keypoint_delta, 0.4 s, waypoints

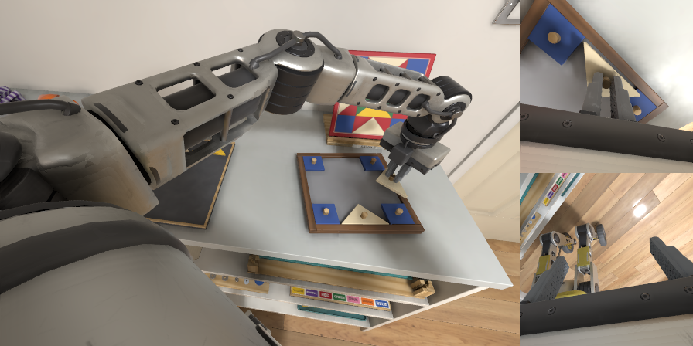R 378 195 -84, 0 100 0, 78 0 -63, 110. L 333 391 354, 11 99 7, 51 0 -86, 12. Base. Head 39 47. Camera 1254, 0 74 68, 100 0 0

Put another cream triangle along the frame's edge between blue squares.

R500500500 L500514501494500511506500490 B500500500 E500500
